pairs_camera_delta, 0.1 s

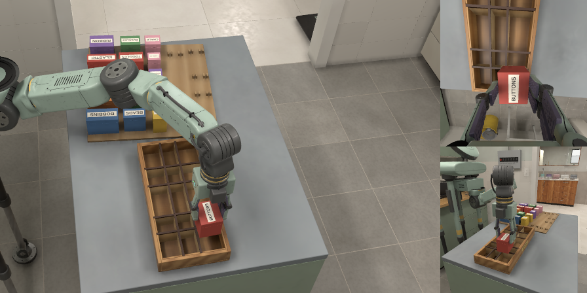R -27 152 1334, -10 64 76, 95 -15 25, 53. Base. Camera 2136, 8 -64 -76

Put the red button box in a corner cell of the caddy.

position x=+9 y=+25 z=+3 rotation rx=-0.1 ry=+2.4 rz=+1.5 grip=-8 | base forward=+0 left=+0 turn_left=+0.0
